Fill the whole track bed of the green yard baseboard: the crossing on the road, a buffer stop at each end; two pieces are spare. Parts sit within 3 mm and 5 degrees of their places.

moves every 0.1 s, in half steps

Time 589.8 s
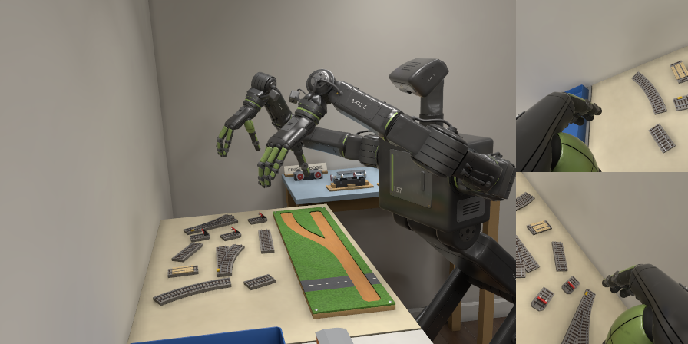C514 R481580629500600501411500454096t515488623i521606624m504606625r487607622l472604602e529580693 L511574525500600500589500546096t515512623i521394624m504394625r487393622l472396602e589558494

R504498499 L503498500
R504494499 L503494500
R503482500e500484500 L504482499e498484501
R502466499e500468500 L504466499e500468500
R503452497e499456498 L503452497e498456501
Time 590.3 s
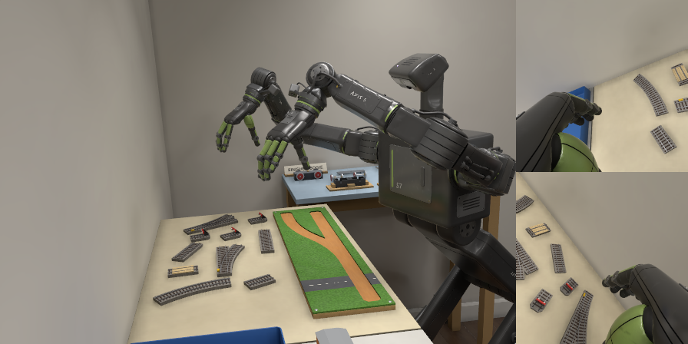C514 R481575629500600501411500454096t515488623i521606624m504606625r487607622l472604602e529576692 L511569525500600500589500546096t515512623i521394624m504394625r487393622l472396602e589554494

R503444497e496452495 L503446497e498452504
R503446500e497454497 L503448500e498454504
R503454500e500458500 L503456500e498458501
R503458500e500460500 L503458500e500460500
R504456499e500458500 L504456499e500458500
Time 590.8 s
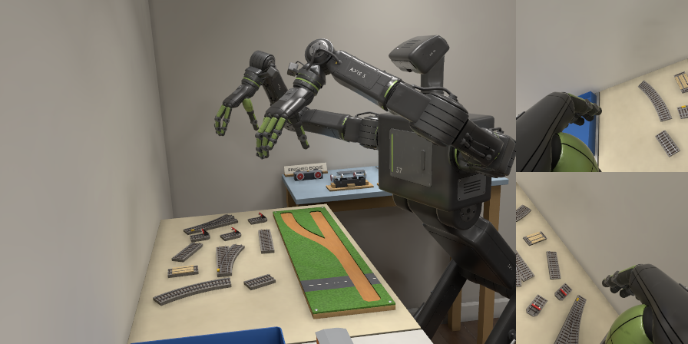C514 R481562629500600501411500454096t515488623i521606624m504606625r487607622l472604602e529564692 L511556526500600500589500546096t515512623i521394624m504394625r487393622l472396602e589542494

R504456499e500458500 L503456497e500458500
R504454499e500458500 L503456497e498458501
R503462500e501462502 L504462499e499462498
R502476499e502470506 L504476499e499472496
R503490497
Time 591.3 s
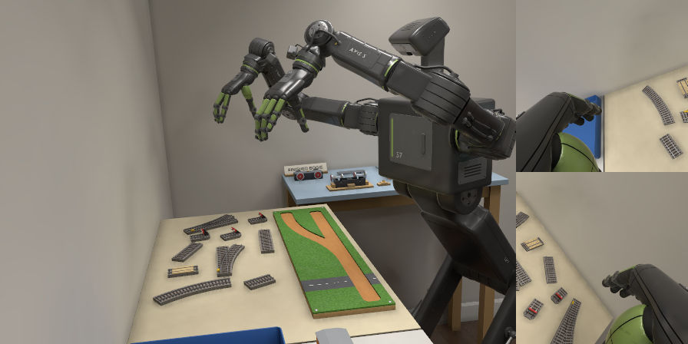C514 R481553629500600501411500454096t515488623i521606624m504606625r487607622l472604602e529554692 L511547525500600500589500546096t515512623i521394624m504394625r487393622l472396602e589531494

hold
hold
hold
hold
L503496500 B500500498
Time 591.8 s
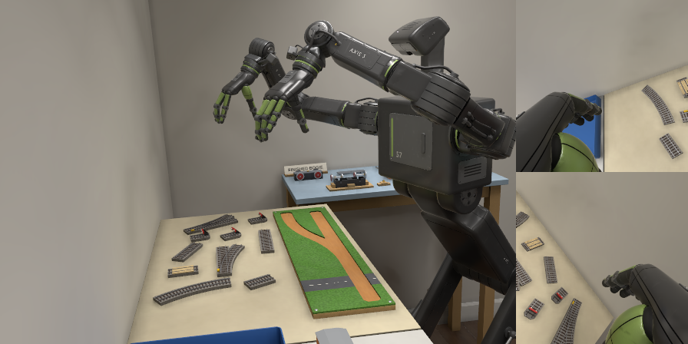C514 R481554629500600501411500454096t515488623i521606624m504606625r487607622l472604602e529553693 L511548525500600500589500546096t515512623i521394624m504394625r487393622l472396602e589531493

B500500492
R503496500 B500500483
B500500472
B500500461
B500500452
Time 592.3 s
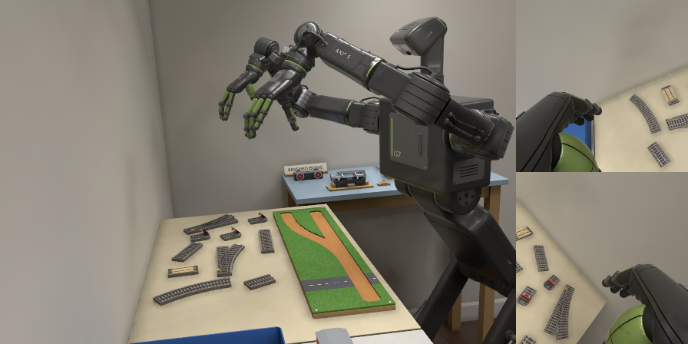C514 R485554643500600501407500463096t515488623i521606624m504606625r487607622l472604602e537553700 L504547537500600500593500537096t515512623i521394624m504394625r487393622l472396602e580531497

B500500444
B500500437
B500500431
B500500427
B500500423
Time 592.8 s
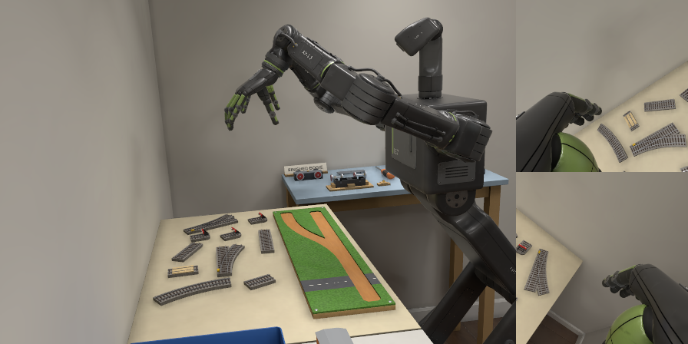C514 R501554677500600500401500488096t515488623i521606624m504606625r487607622l472604602e564553718 L493547569500600500599500512096t515512623i521394624m504394625r487393622l472396602e557531510

B500500421
B500500420
B500500421
B500500423
B500500428
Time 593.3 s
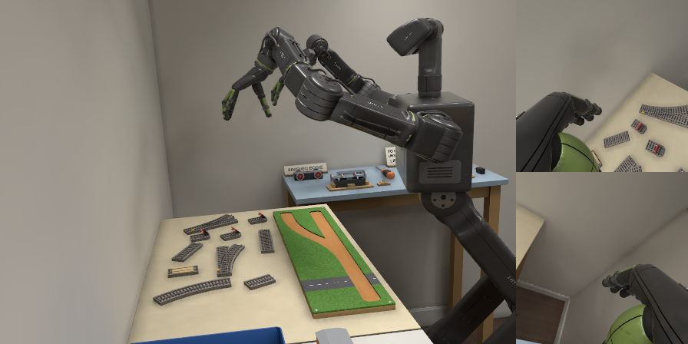C514 R529554709500600500402500517096t515488623i521606624m504606625r487607622l472604602e602553730 L490547609500600500599500483096t515512623i521394624m504394625r487393622l472396602e534531534

B500500432
B500500438
B500500446
L502498496 B500500454
B500500463
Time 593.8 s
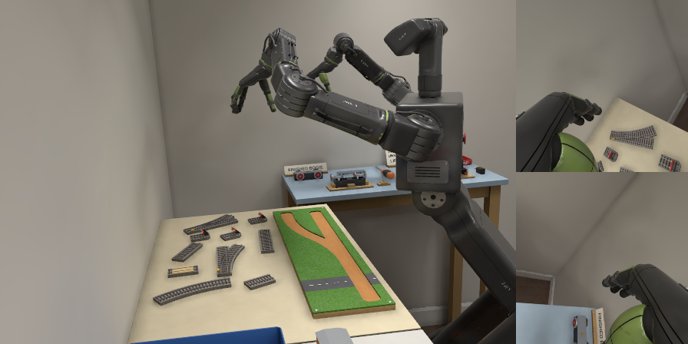C514 R554554727500600500407500538096t515488623i521606624m504606625r487607622l472604602e632553732 L495547637500600500593500463096t515512623i521394624m504394625r487393622l472396602e522531555

B500500474
B500500484
hold
hold
B500500500
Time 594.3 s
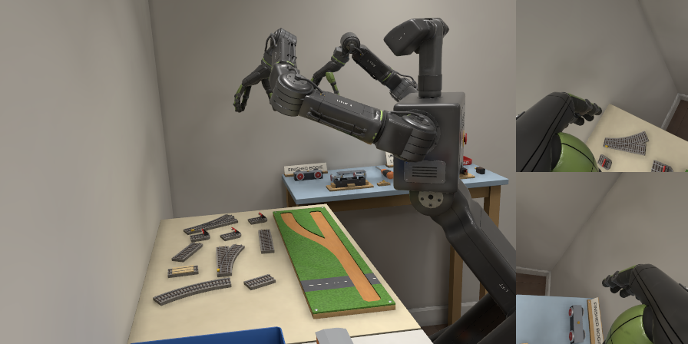C514 R559553729501600500409500541096t515488623i521606624m504606625r487607622l472604602e639553731 L497547641500600500591500459096t515512623i521394624m504394625r487393622l472396602e520531561

hold
Li501500500r500511501l500502501
Li502500500m501500500r500542494l502524507
Li502500500m502500500r502564467l506554496
Lr503552448l507562468
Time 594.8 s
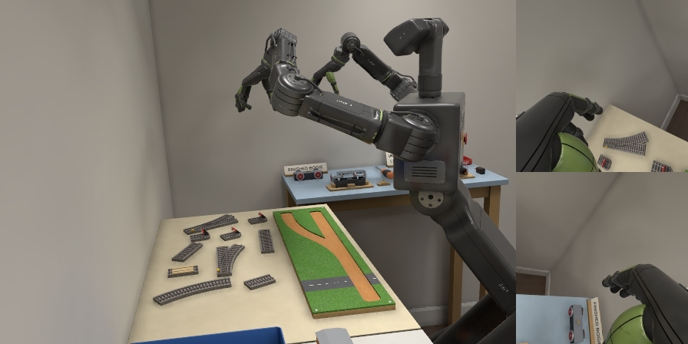C514 R560554730501600500409500541096t515488623i521606624m504606625r487607622l472604602e639553731 L497547642500600500591500459096t515512623i523395624m505394625r488449604l476436606e520531561

Lr502524453l504538454
Ll502512463
Ll500499483
Lt500499500i501501500m500501500r500500497
L500500497t500488501i501515501m500512500
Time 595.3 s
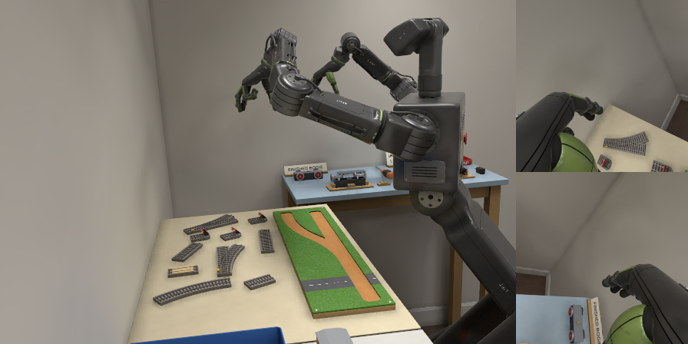C514 R560553730501600500409500541096t515488623i521606624m504606625r487607622l472604602e639553731 L497547642500600500591500459096t515511623i524396625m506395625r490460567l478461561e520531561

L498504494500502500500l501500499
L491516489500506500500t500486501i500513500m500512500
L483530483500510500500t500488500i500512500m500512500
L469548474500516500500t500487500i500511500m500512500
L458566467500522500500t500494500i500506500m500512500
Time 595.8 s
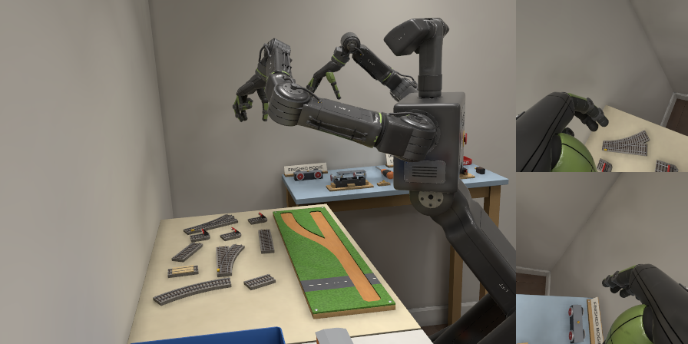C514 R560554730501600500409500541096t515488623i521606624m504606625r487607622l472604602e639553731 L491556638500600500587500450058t515490624i524419625m506415625r490460566l479461560e517537556

L449580462502526499500t500495500i500504500m500505500
L443590459502530499500t500501500i500501500m501500500
L442594458501532502500t500490499i499506499m500503499r500499499l500500499e491564444
L443594456501530502500t500497500i500501500m500502500r500499500l500500499e497562447
L443594456500530500500t500490499i499505500m500506499r500500499l500500499e500558457
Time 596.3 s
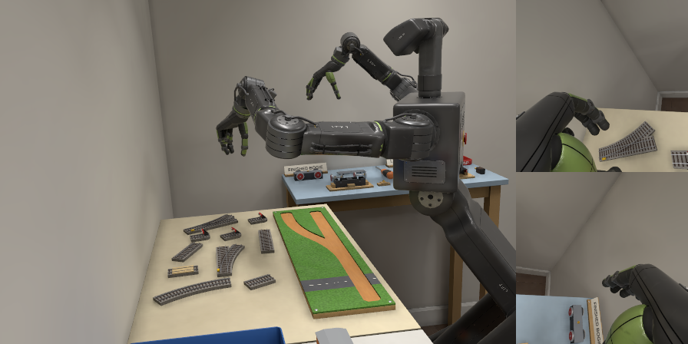C514 R560553729501600500409500541096t515488623i521606624m504606625r487607622l472604602e639553731 L476581628500600500570500428047t515484624i524423625m506421625r490459565l479461559e514554541

L442594458500530500500t500502500i500498500m500500501r500500501l500500501e502556466
L442592458502530499500i500498500m500499500l500500501e503552476
L442592458503532500500
L440594459501532502500
L439594458500530503500
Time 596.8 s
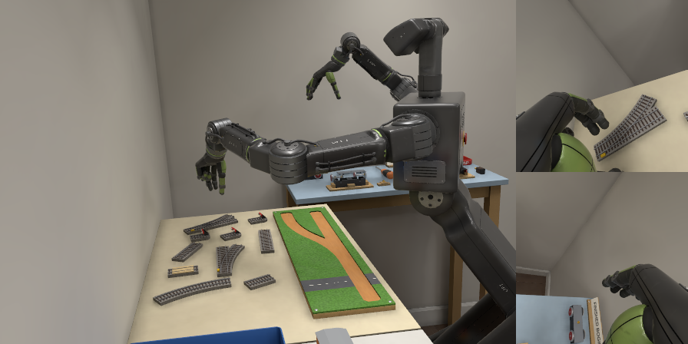C514 R560553729501600500409500541096t515488623i521606624m504606625r487607622l472604602e639553731 L459608617501600500546500411050t515485624i523421625m506421625r490460566l478461560e515569536

L445588461500530503500
L449584462501528502500
L457568469500524500500
L465546475498518501500
L477528483500512503500
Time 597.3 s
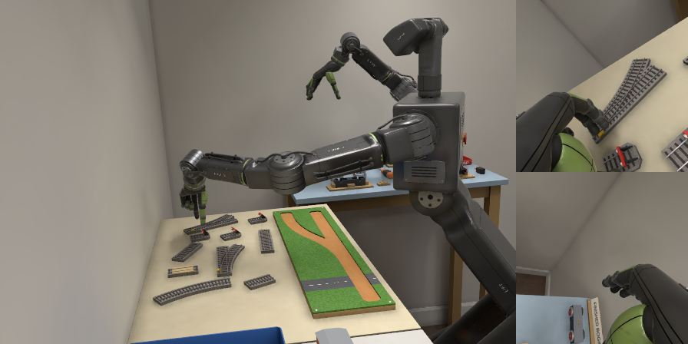C514 R559553729501600500409500541096t515488623i521606624m504606625r487607622l472604602e639553731 L447626609501600500526500403050t515485624i523421625m506421625r490460566l478461560e514578545

L489522488500508503500
L498514494
L500504497
L502498499500500500500
hold
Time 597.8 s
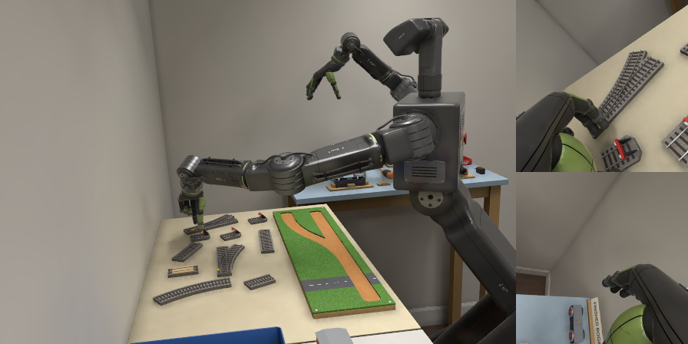C514 R560553729501600500409500541096t515488623i521606624m504606625r487607622l472604602e639553731 L446629608500600500524500403050t515485624i523421625m506421625r490460566l478461560e514579548

L502496499
L502506499500498500500
L502522499500494500500
L502534499
L503538497
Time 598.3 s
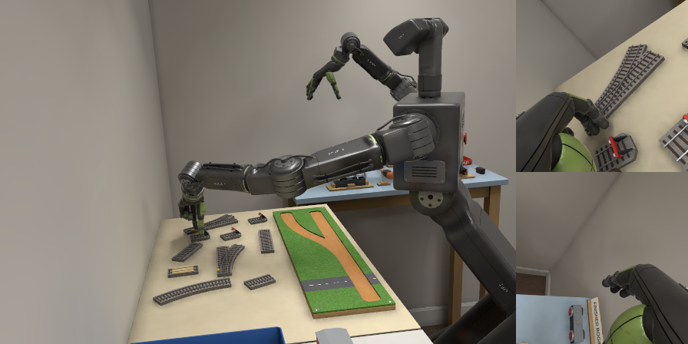C514 R560553729501600500409500541096t515488623i521606624m504606625r487607622l472604602e639553731 L446635608500600500526500403050t515485624i523421625m506421625r490460566l478461560e515581548

L503534497
L503522497
L502512499
hold
hold
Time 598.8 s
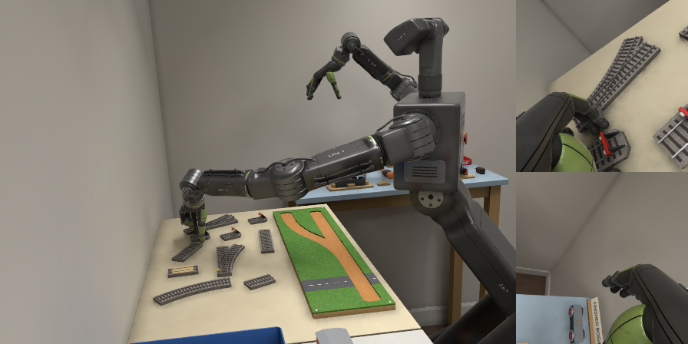C514 R560553729500600500409500541096t515488623i521606624m504606625r487607622l472604602e639553731 L446639608500600500526500403050t515486624i524421625m506421625r490460566l478461560e515583550

hold
Lm500500501
L503500497t499500501
Lt500495501i500504501m500504501
Lt500495500i500505500m500505500
Li500505500m500505500
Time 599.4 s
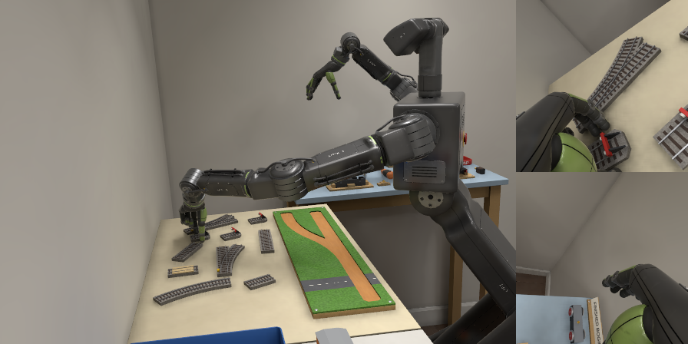C514 R560553729501600500409500541096t515488623i521606624m504606625r487607622l472604602e639553731 L446639608500600500526500403045t515484625i524424626m506423626r490460566l478461560e515583550

Lt500495500i500506500m500506500
L500500497500502500500t500496500i500505500m500505500
Lt500496500i500505500m500505500
Lt500495500i500506500m500505500
Lt499499500i500501500m500505500
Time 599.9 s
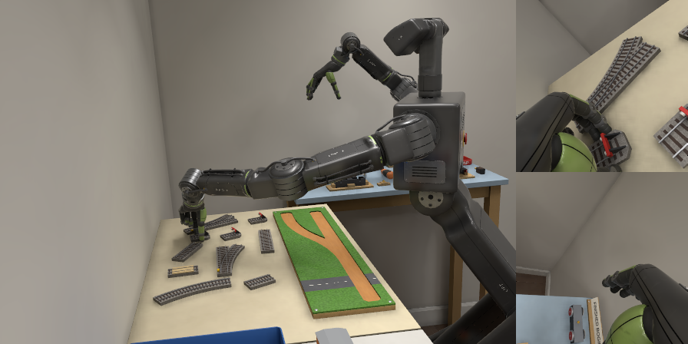C514 R560553729501600500409500541096t515488623i521606624m504606625r487607622l472604602e639553731 L446639608500600500525500403035t516481625i524431626m506430626r490460566l478461560e515583550

L503496497t500495499i500502499m500502499r500500499l501500499
L507478499t500490498i499503499m500503498r500500497l501500498
L514456501500496500500t501486497i499505499m500504498l501500497e496480469
L528442508500484500500r500500497
L544446514500474500500i500507499m500506499r500500497l501500497
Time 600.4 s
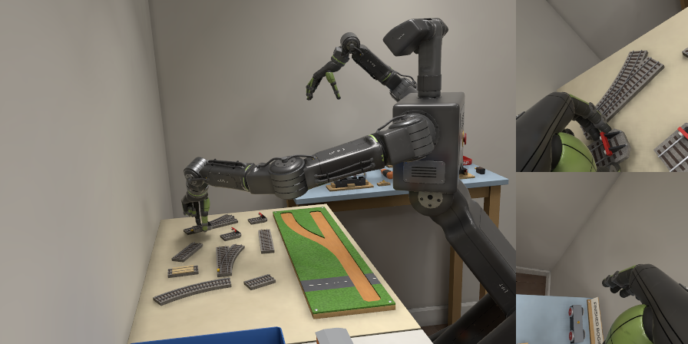C514 R560553729501600500409500541096t515488623i521606624m504606625r487607622l472604602e639553731 L450630610500600500533500406034t516479624i523430626m506430625r490460563l479461557e515580543

L565456526500464500500m500507498r500500497
L579466532502456499500r500500497l500500498
L588478537502450499500i499507498r500500497l500500498
L592490539500446497500e504500486
L598496542500444497500r500499497l500499498
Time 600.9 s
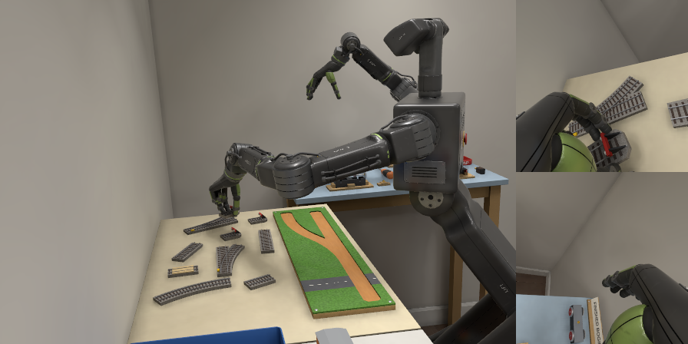C514 R560553729501600500409500541096t515488623i521606624m504606625r487607622l472604602e639553731 L471624619500600499570499429033t515480624i524431625m506431625r490460559l479461554e517576531

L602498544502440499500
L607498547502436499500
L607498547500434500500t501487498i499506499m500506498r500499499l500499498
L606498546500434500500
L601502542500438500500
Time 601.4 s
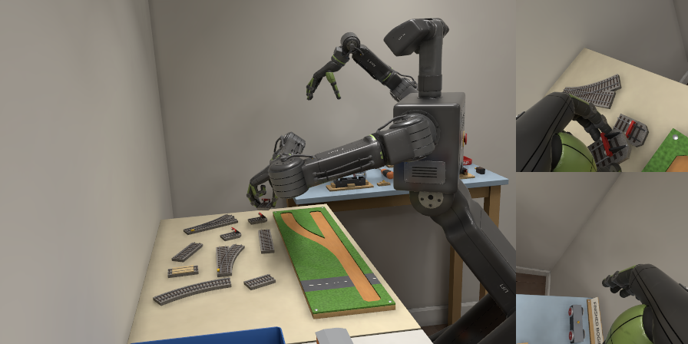C514 R560553730501600500409500541096t515488623i521606624m504606625r487607622l472604602e639553731 L499624632500600501598500480033t515479624i524431626m507431625r490458557l478459551e515581547

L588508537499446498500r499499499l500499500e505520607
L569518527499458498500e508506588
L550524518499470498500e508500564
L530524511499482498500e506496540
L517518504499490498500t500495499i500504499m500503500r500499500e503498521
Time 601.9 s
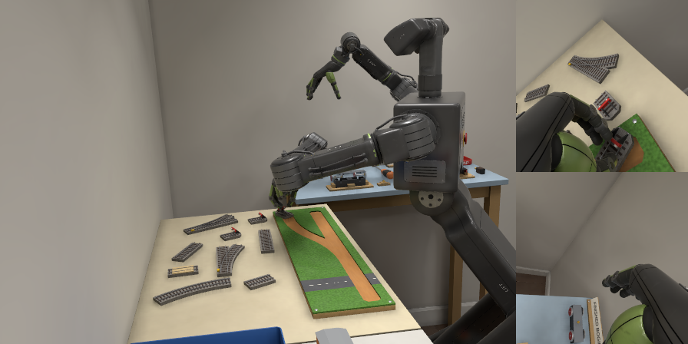C514 R560553729501600500409500541096t515488623i521606624m504606625r487607622l472604602e639553731 L514628638499600500600501510014t517467622i522440623m506437623r490458556l478458551e517583566

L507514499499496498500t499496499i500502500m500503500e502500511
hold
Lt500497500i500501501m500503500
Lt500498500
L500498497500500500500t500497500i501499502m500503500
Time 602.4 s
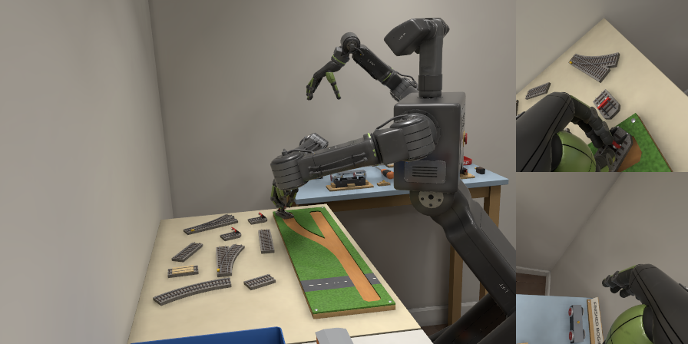C514 R560554730501600500409500541096t515488623i521606624m504606625r487607622l472604602e639553731 L514629639499600500599501511005t516463622i522445622m506441624r490457556l478458551e517582568

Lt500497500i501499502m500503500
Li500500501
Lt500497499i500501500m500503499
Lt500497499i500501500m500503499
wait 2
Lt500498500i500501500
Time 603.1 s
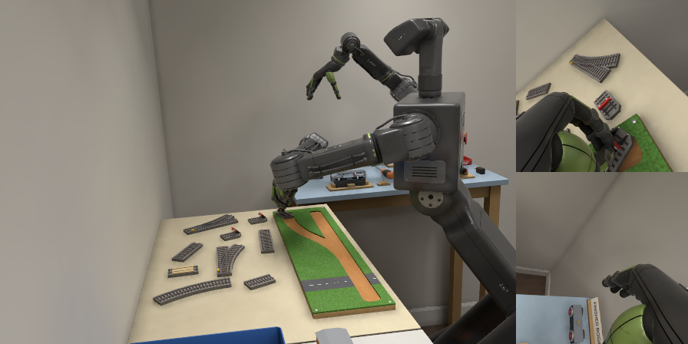C514 R560553729501600500409500541096t515488623i521606624m504606625r487607622l472604602e639553731 L514629639499600500599501511000t516458621i523447623m506446623r490457556l478458551e517582568

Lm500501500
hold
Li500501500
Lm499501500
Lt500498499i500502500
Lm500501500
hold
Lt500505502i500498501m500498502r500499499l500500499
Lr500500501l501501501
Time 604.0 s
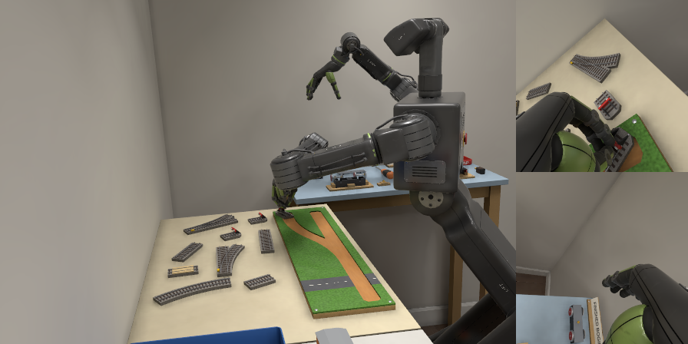C514 R560553730501600500409500541096t515488623i521606624m504606625r487607622l472604602e639553731 L513629638499600501599501511000t516460622i523448624m506446624r490457556l478458551e517582568

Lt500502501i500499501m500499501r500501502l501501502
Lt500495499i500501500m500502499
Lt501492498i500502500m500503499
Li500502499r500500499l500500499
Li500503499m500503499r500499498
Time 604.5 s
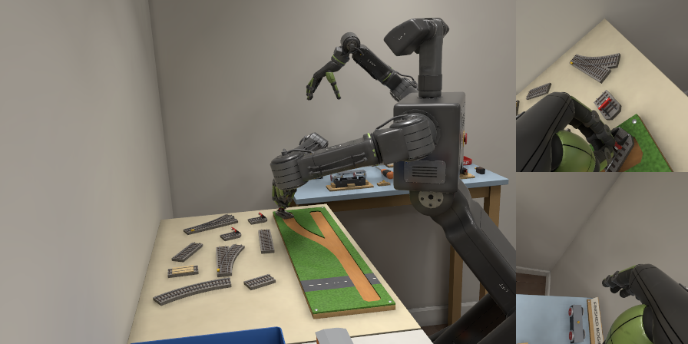C514 R560553729501600500409500541096t515488623i521606624m504606625r487607622l472604602e639553731 L513628638499600501599501511000t516458622i523448624m506448624r490458558l478459552e517582568

L502494499500498500500t500497499i500501500m500501500
L500480500500496497500t500507501i501492501m500492501r500500502l501500502e495474507
L498470501500486497500t499519502i501483501m500484501r500501504l501502505e495456518
L496480501499468498500t499525502i501477501m500479501r500502507l500501504e499456533
L490492501499456498500i500481501m500481501r500501504e504462541
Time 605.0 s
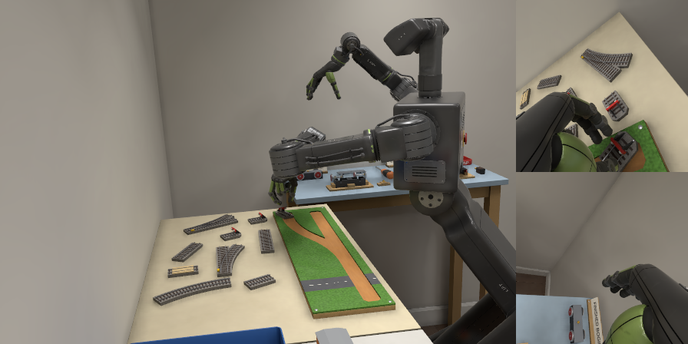C514 R560553729501600500409500541096t515488623i521606624m504606625r487607622l472604602e639553731 L513625639500600500596500528032t515477624i524429625m506431625r490459562l478460556e516575572

L487498501500452500500l500500502e507466542
L490498501500456500500r500500502e507468536
L493502498500470500500i500499500e507482526
L497502497500484500500r500500502l500500502
Lr500501501
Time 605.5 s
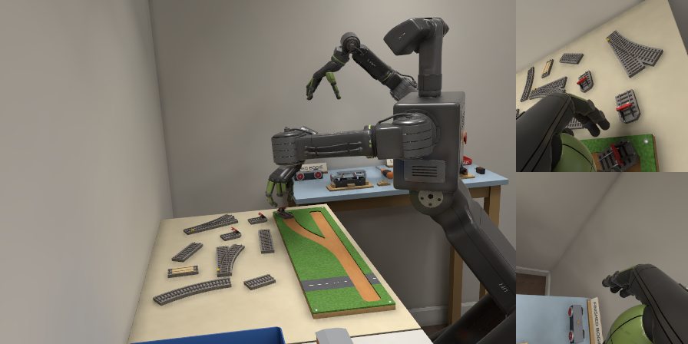C514 R560553730501600500409500541096t515488623i521606624m504606625r487607622l472604602e639553731 L511625640500600500584500554046t515484624i524422626m506423625r490459565l478461558e517569579

Lr500501501
Lr500501501l501500501
hold
hold
hold
L502498496
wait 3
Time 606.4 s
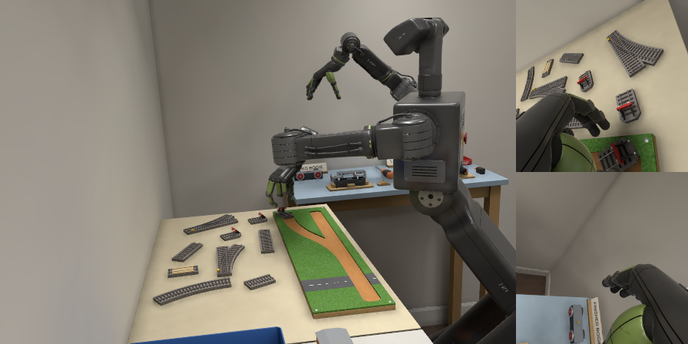C514 R560553730501600500409500541096t515488623i521606624m504606625r487607622l472604602e639553731 L511625639500600500584500554046t515484624i524422626m506423625r490460566l479461560e517570579

L503512497502498509500t500502500i500498500m500498500e503488513
L504528499503496516500e506488519
L503538500502498511500e506502516
L502538499501500504500
L500530497
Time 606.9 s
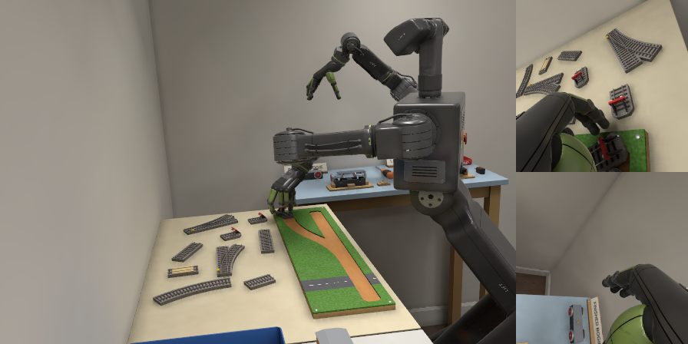C514 R560554730501600500409500541096t515488623i521606624m504606625r487607622l472604602e639553731 L511634640493600501583505555050t514485624i524421626m506421625r490460566l479461560e518570581

L502518496t501494500i500505500m500505500
L502508496
Li500506500
Lt500496500i500506500m500505500
L504504499502502499500t500496500i500506500m500505500
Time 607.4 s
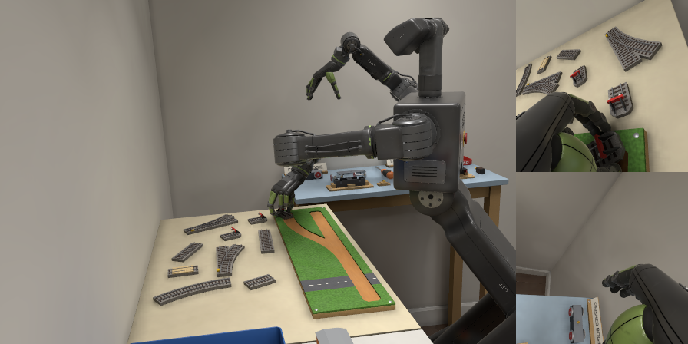C514 R560553729501600500409500541096t515488623i521606624m504606625r487607622l472604602e639553731 L511635640492600501583506555039t515479624i524428626m506423625r490460566l479461560e518571581

Li500506500
Lt500498500i500502500m500501500
L502504499500502497500t501494499i499504499m500502500r500500498l500500499
L504500499500504497500t501489498i499506498m500504499r500500497l500500497
L504476499500508500500l501500497
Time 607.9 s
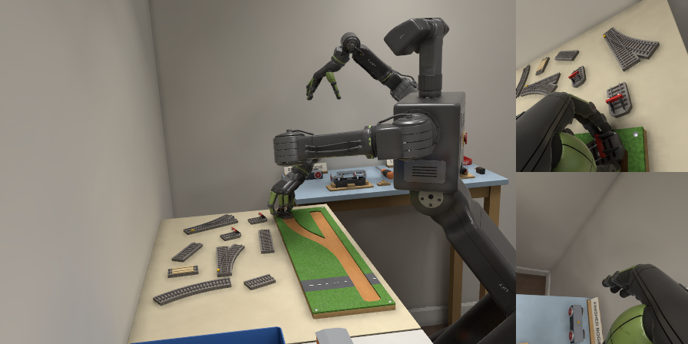C514 R560554730501600500409500541096t515488623i521606624m504606625r487607622l472604602e639553731 L511635640492600501585506553035t515477624i524429626m506426625r490460564l479461558e518571581

L506454498499516498500t501489498i499509498m500505499r500500497
L509460498498542491500m500504499r500500497l501499498
L513484497495564486500l500500498e483468453
L513502497496556490500t502489498r500500497l500500498e487478461
L509512498499534496500m500503500r500500497l500500498
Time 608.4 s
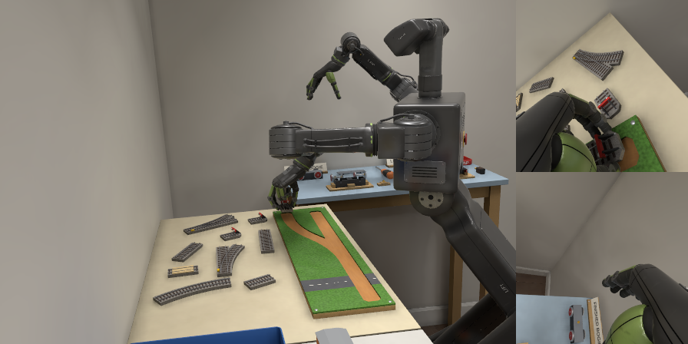C514 R560553729501600500409500541096t515488623i521606624m504606625r487607622l472604602e639553731 L514630640500600500599500515034t515477624i524429626m506428624r490460560l479460554e515564573

L504510499
L502502499502504499500r500499498l500499498
hold
hold
L503502500500494500500r500499499l500499499
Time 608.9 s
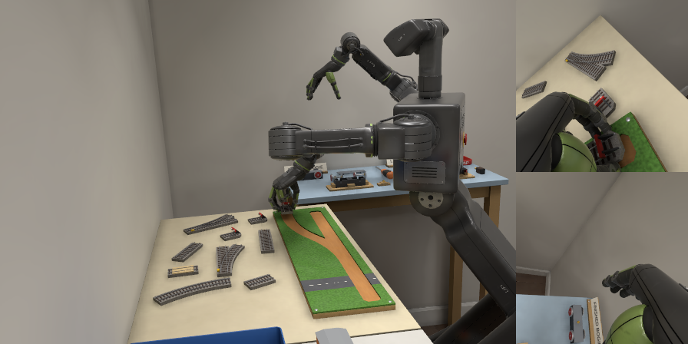C514 R560553730501600500409500541096t515488623i521606624m504606625r487607622l472604602e639554731 L514631640500600500599500512034t515477624i524429626m506428625r490459558l479459552e515564572

L504506505500490500500
L504512505
L501514502r499499499
L502512499
L500506497t502491498i499506499m500502499
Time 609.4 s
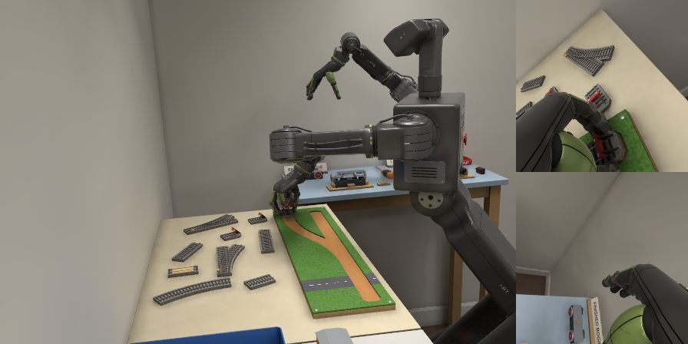C514 R560554730501600500409500541096t515488623i521606624m504606625r487607622l472604602e639554731 L514634641501600500599499515034t515477624i524429626m506428625r490458556l478458551e516567574

L500502497t501497500i500502500m500501500r501500500
Lt500501500i500499500m500499500
Lt500503500i500497500m500497500
Lt500502500
L506498498
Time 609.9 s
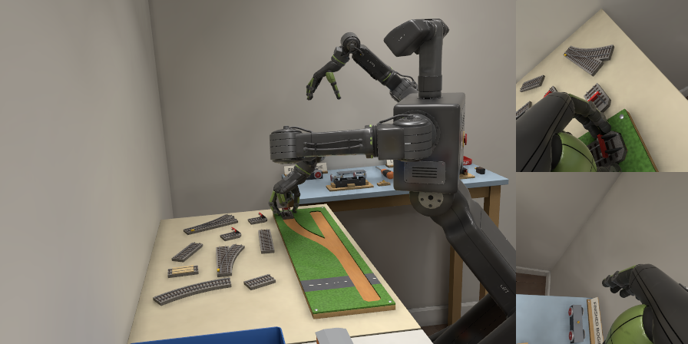C514 R560553730501600500409500541096t515488623i521606624m504606625r487607622l472604602e639554731 L514634641500600500599500515039t515480625i524427626m506425625r491458557l478458551e516567574

L509498498m500501500
L509498498
Lt500503500i500497500m500499500
L502498499m500498500
L499498498
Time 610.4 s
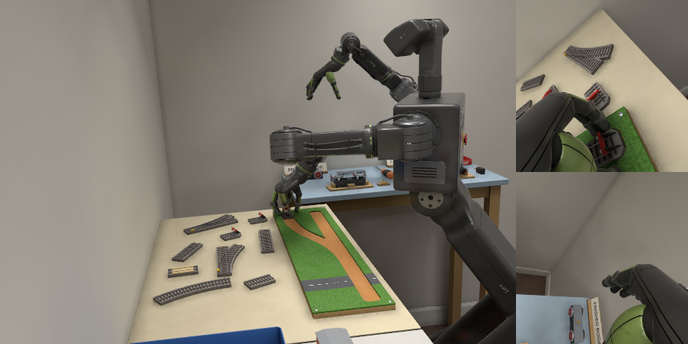C514 R560553729501600500409500541096t515488623i521606624m504606625r487607622l472604602e639554731 L515634641500600500599500515044t515483625i524423626m507423625r491458557l478458551e516567575

L496498498
Li500499500r500501501
hold
hold
L498476501500502500500
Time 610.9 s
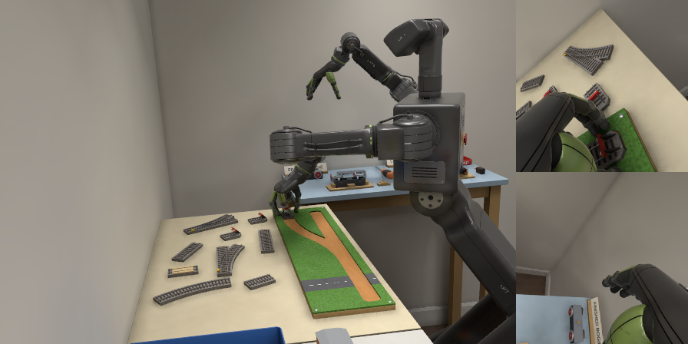C514 R560553730501600500409500541096t515488623i521606624m504606625r487607622l472604602e639554731 L515634641500600500599500515046t515483625i524422626m507423625r491459557l478458551e516567575

L494452505500508500500
L483444517500522500500r499501502l500501501
L472444529500538500500i500501500r499499505l500502505e497460487
L457438545500558500500r499499505l500501504e496454477
L445428556501572502500r500501504l500501503e497454476
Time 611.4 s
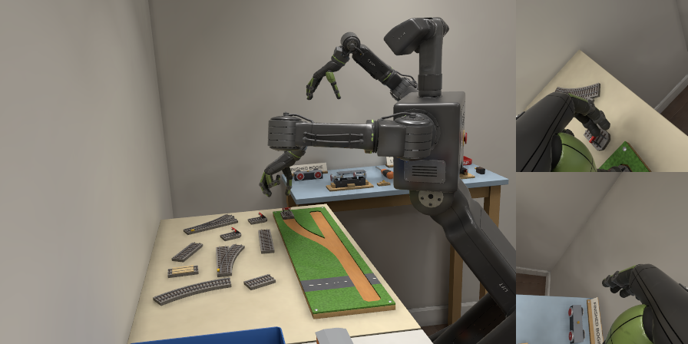C514 R560554730501600500409500541096t515488623i521606624m504606625r487607622l472604602e639553731 L507618650501600499598499480045t515483625i524423626m507423625r490459562l478460556e515558571

L450430549501566502500r500502503l500500502
L461436537503550500500r500501503
L477456523503530500500l501500502
L488474511501516502500
L495488504501508502500l500500502
